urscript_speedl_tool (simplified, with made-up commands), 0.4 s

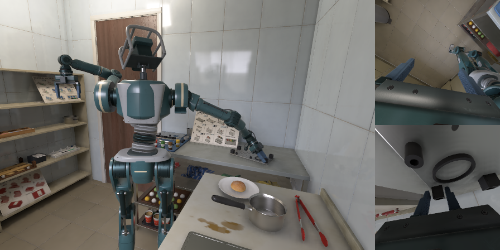R 546 488 1179, 53 71 -47, 67 -1 74, 36. L -725 94 1142, 0 100 0, 100 0 8, 110. Base. Camera 519, 1 22 98, 100 -3 0

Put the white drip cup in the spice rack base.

right: speedl(in_tool([0.000, 0.000, -0.001, 0.00, -0.01, -0.01]), a=5)
right: rq_move(114)
left: speedl(in_tool([0.000, 0.000, 0.000, 0.00, 0.00, 0.00]), a=5)
left: rq_move(0)
set_base([0.000, 0.000, 0.000])
